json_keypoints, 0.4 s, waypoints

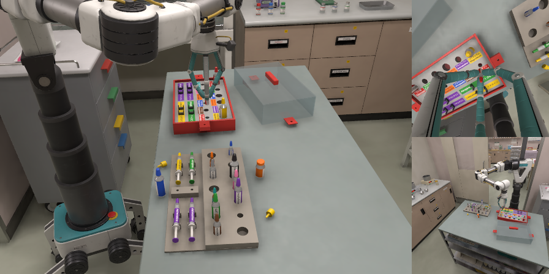R 464 -262 115, -1 0 -100, -98 -21 1, 7, tips 0 -9 199, 9 5 199, -8 5 199. Base. Camera 151 -1183 629, 26 78 -57, 94 -34 -4
{"arm": {"points": [465.0, -262.3, 235.2, 476.9, -259.3, 115.1, 450.8, -265.0, 115.3], "thumb": [0.0, -9.2, 198.5], "index": [9.3, 5.3, 198.9], "middle": [-8.1, 4.7, 199.1]}, "base": [0.0, 0.0, 0.000]}

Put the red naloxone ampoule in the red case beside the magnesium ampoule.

{"arm": {"points": [465.4, -261.0, 195.2, 474.3, -258.2, 75.1, 454.7, -262.4, 75.2], "thumb": [0.0, 1.2, 194.6], "index": [-6.2, -3.3, 192.5], "middle": [6.9, -4.2, 192.1]}, "base": [0.1, -0.8, 0.001]}
